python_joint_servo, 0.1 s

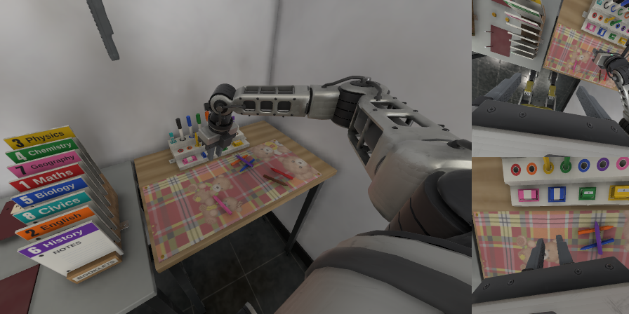R joints 85 54 -90 96 -100 73 -143, 519 -255 90, 25 7 -97, 13 -99 -4, 24. L joints 131 1 -96 55 -53 109 -122, 433 -11 420, 0 0 -100, 0 -100 0, 110. Torso joints 338. Base. Head -36 40. Camera 109 -49 459, 62 -45 -64, -58 -81 0
right.servo_j([1.480, 0.934, -1.572, 1.674, -1.751, 1.268, -2.502])
right.gripper.move(0.024)
left.servo_j([2.287, 0.018, -1.679, 0.956, -0.917, 1.898, -2.132])
left.gripper.move(0.110)
torso.move(0.338)
base.move(0.000, 0.000, 0.000)
head.move(-0.621, 0.698)

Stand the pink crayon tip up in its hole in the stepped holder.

right.servo_j([1.498, 0.818, -1.586, 1.574, -1.572, 1.507, -2.507])
head.move(-0.622, 0.696)
